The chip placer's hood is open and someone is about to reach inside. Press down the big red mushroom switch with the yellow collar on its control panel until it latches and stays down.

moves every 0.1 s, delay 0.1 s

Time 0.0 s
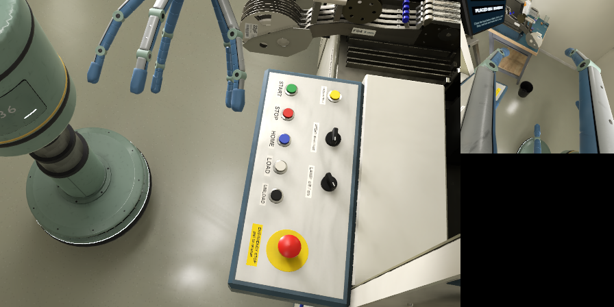C566 R478622327481551416416537541182t500400692i595469692m559581692r441581692l405469692e446561402

hold
Rt500511505i495502503m497495503r503495503l505502503
Rt500553514i474508510m484478510r516478510l526508510
Rt500598508i444518514m465452514r535452514l556518514
Rt500624482i434521510m457441509r543441509l566521510
Rt500607459i443518502m464451501r536451501l557518502
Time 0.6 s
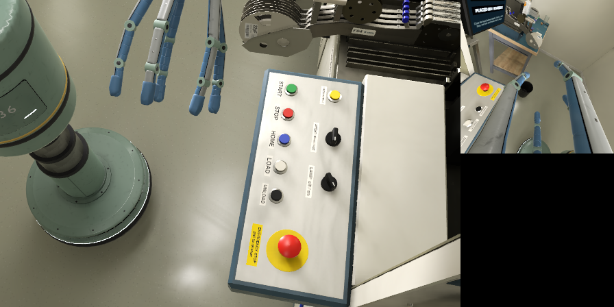C566 R478622327481551416417537541074t500484705i554482705m533546705r467546705l446482705e446561402

Rt500560467i468510498m481474498r519474498l532510498
Rt500513491i487504498m495493499r505493499l513504498
Rt500496503i498501499m499499499r501499499l502501499
Rt500485510i495502487m497496488r503496488l505502487
Rt500459521i496501463m498497461r502497461l504501463
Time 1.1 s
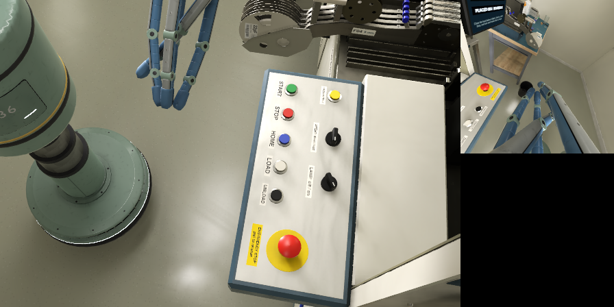C566 R478622327481551416417537541037t500556674i508497701m505507701r495507701l492497701e446561402

Rt500453517i503499439m500500440r500500440l497499439
Rt500459509i509497445m504506446r496506446l491497445
Rt500468510
Rt500468518i503499493m498498482r502498482l497499493
Rt500491502i501500498m501501495r499501495l499500498
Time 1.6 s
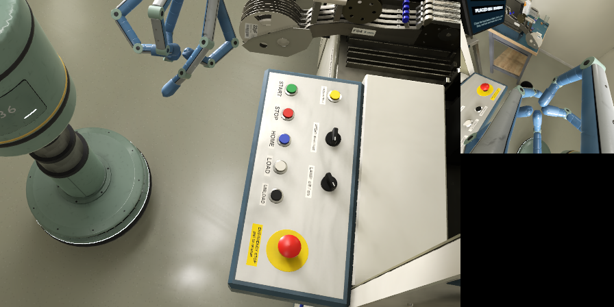C566 R478622327481551416417537541012t500507691i515495635m509512636r491512636l485495635e446561402

hold
R502502498501499498500t500493501
R506506494503497496500t500498500
R514514486506494493500
R523524479509491490500
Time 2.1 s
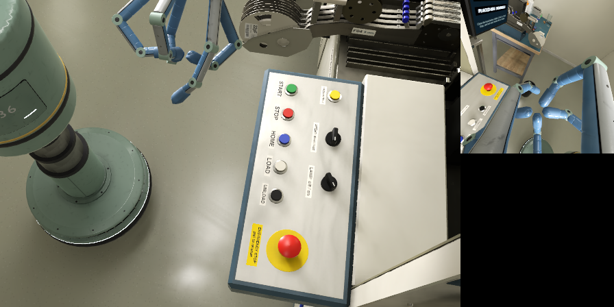C566 R481625325488555417417540539009t500500691i515495633m509513633r491513633l485495633e445560400

R529530474511490487500
R530531473511489486500
R529533473511489487500
R529534474511488487500
R529536474511488486500
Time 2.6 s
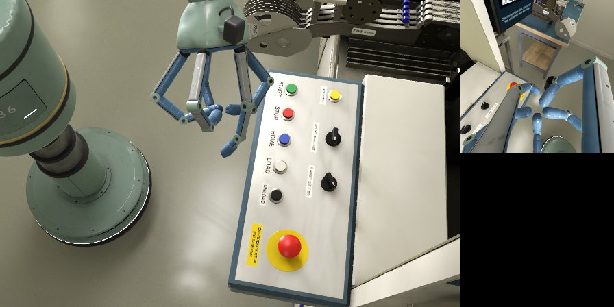C566 R498642312514569430420550533009t500500691i515495633m509513633r491513633l485495633e445560383

R527537474511488486500
R526538474511489486500
R526539474511489486500
R524541476511488486500
R522543477511488486500
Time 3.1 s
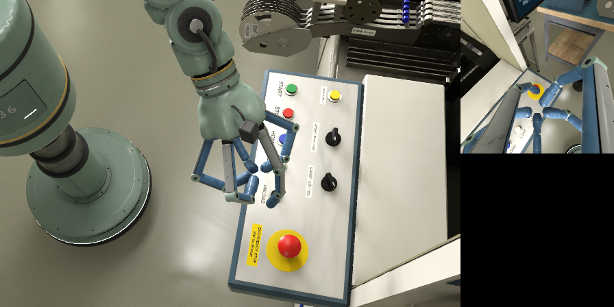C566 R514663299542575449427562530009t500500691i515495633m509513633r491513633l485495633e447569359

R518545480511488486500
R515543482511489485500
R509539487511489486500
R505533490511488486500
R501525493509490488500
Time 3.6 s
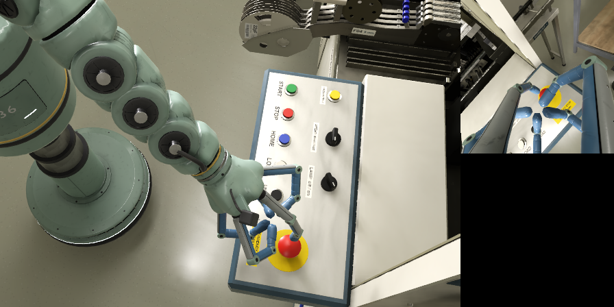C566 R523684293566570473437571531009t500500691i515495633m509513633r491513633l485495633e444587333

R498516496507493491500
R499508499504496495500
R499505500
hold
hold
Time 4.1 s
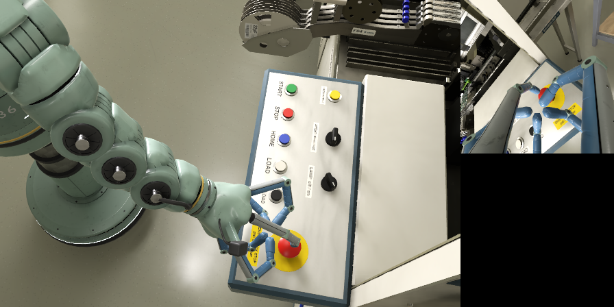C566 R523688293573566482441574531009t500500691i515495633m509513633r491513633l485495633e441593325

hold
R500503501
R499507501
R499511501
R499512501e500509495
R500512501e500510495
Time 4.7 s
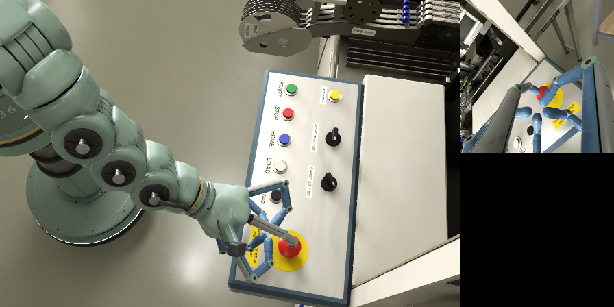C566 R522691293573566482441574531009t500500691i515495633m509513633r491513633l485495633e441596324

R500513500
R500513500
R500513500
R500515500
R500511500
